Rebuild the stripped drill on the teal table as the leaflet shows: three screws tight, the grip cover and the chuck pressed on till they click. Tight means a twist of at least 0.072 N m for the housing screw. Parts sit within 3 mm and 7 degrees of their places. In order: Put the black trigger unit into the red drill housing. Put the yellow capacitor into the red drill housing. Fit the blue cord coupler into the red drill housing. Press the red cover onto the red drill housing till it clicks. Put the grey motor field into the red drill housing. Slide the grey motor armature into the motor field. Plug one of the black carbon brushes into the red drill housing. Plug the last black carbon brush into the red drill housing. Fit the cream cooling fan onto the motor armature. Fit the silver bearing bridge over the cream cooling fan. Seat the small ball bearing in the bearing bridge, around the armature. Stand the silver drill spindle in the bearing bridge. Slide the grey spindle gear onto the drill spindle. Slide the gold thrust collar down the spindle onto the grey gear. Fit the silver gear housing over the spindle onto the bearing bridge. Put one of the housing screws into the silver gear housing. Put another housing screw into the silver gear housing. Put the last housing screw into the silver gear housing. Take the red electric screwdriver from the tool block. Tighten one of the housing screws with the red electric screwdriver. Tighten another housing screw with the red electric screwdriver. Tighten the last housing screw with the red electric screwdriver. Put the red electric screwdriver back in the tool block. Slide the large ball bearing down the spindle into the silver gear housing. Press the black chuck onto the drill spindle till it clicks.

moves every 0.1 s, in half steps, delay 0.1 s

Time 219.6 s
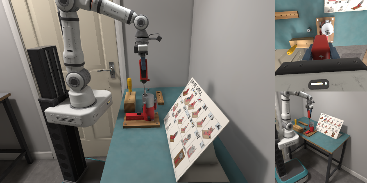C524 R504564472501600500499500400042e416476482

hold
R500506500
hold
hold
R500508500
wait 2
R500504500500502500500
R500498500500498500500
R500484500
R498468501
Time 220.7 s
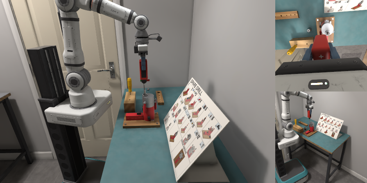C524 R504563472500600500500500400042e415476482

R496452505
R491452509
R479472528
R462500551500502500500
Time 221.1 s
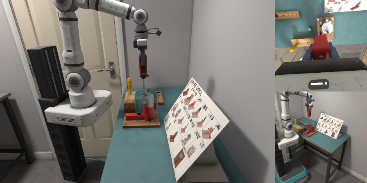C524 R503555474501600500500500400042e411476483

R444526572
R435544581
R432556585501502502500
R434560584
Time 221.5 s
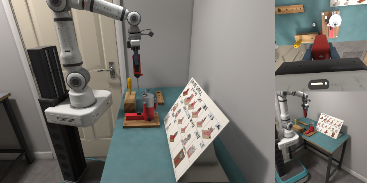C524 R491562488501600499499499400042e401476482

R441566576
R449568565
R466562542
R484548520502502499500
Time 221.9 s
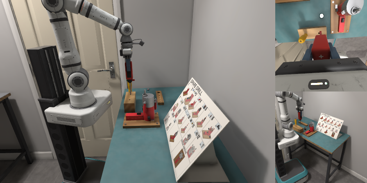C524 R479577504501600499498499400042e400477480

R496526505
R500508500
hold
hold
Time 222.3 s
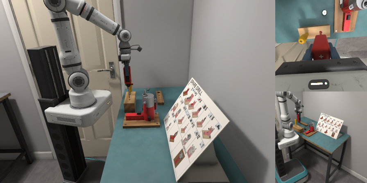C524 R479580504501600500497500400042e401476480

R500500500
R500502500
R502504499499498503500
R502506499
R500508500500500500500
